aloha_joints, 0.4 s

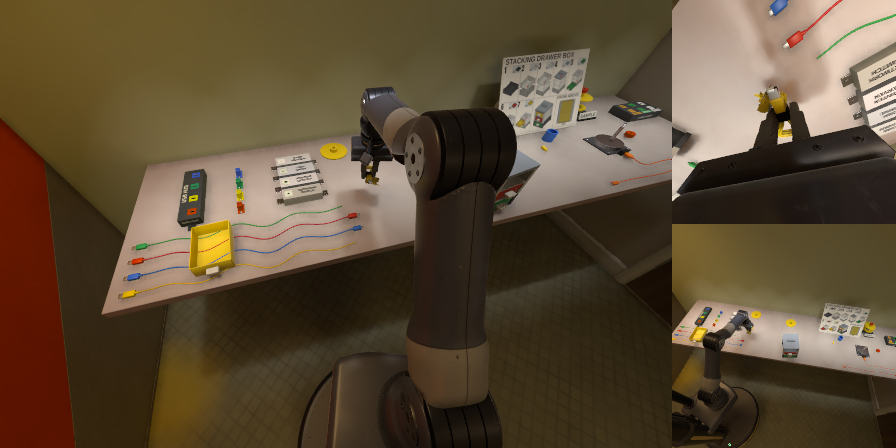R joints -13 42 59 -1 71 8, 625 121 122, 14 1 -99, -8 100 0, 19. Torso joints 392. Base. Camera 18 161 613, 64 6 -77, 9 -100 0
[-0.219, 0.736, 1.027, -0.023, 1.241, 0.140, 0.17, 0.392, 0.000, 0.000, 0.000]

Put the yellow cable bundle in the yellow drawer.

[-0.399, 0.677, 1.137, -0.037, 1.194, 0.261, 0.15, 0.392, 0.000, 0.000, 0.000]
